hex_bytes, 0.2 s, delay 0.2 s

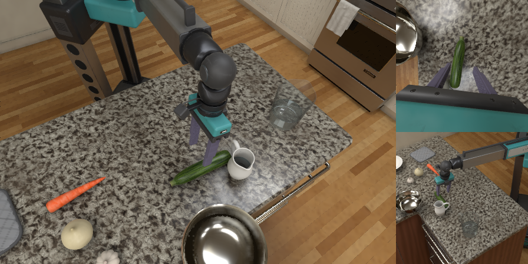R 18 592 317, -11 98 -16, -48 9 87, 70. Camera 683, 2 84 54, 100 -2 0

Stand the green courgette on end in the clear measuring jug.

7C77C39207EC8207EC738
